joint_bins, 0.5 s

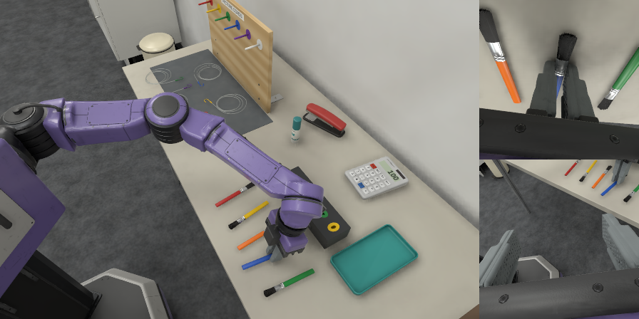R joints 121 68 67 116 139 63 -80, 431 -101 257, -6 87 -48, 100 4 -5, 94. L joints 89 30 76 53 78 104 26, 610 239 15, -20 -16 -97, 62 -78 0, 12. Torso joints 675. Camera 657 -79 752, -22 60 -77, 96 29 -5

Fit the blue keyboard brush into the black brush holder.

128 129 128 129 128 128 128 255 132 131 128 135 127 129 132 17 128
